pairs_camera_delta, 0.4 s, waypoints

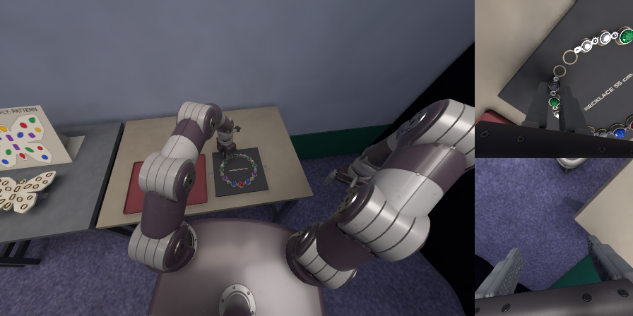R 417 123 700, 0 55 83, -87 -41 27, 94. L -54 -12 901, 0 56 83, 65 63 -42, 20. Base. Camera 790, 0 -55 -83

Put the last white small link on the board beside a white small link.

R: position x=+0 y=+0 z=+0 | L: position x=-127 y=+66 z=-61 rotation rx=-0.1 ry=-12.2 rz=-18.8 grip=+4
